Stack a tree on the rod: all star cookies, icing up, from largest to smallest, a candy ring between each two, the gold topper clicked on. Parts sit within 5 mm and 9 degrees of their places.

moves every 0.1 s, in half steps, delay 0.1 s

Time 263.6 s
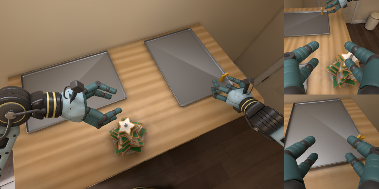C563 R593639334481548586598500521056t519464631i519535631m481536631r481464631e647615223 L485604298582551527531499405045t519530631i519470631m481466631r481534631e412615222

R587518563503494500500e496504510 L518480601503454500500e529486553
R570512551503496500500e486498517 L518480601503454500500e534482551
R552510539503498500500e487498515 L519480602503454500500e536480551
R530504521 L519480602503454500500
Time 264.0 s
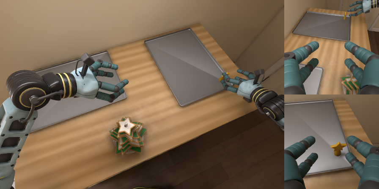C563 R607643345478547585597500525056t519464631i519535631m481536631r481464631e646615225 L488601317572551548556499417045t519530631i519470631m481466631r481534631e417614232

R513500507 L519478602503452500500
R503498500 L518480601503452500500
L518480595503456500500
L516484579503462500500
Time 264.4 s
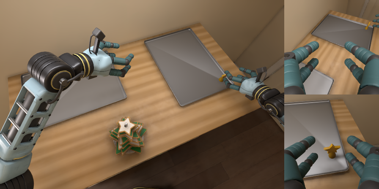C563 R610643347478547586597500525056t519464631i519535631m481536631r481464631e645615226 L490598336556551565576499435045t519530631i519470631m481466631r481534631e425610242

L514486560503472500500
L508492534503482500500
hold
hold
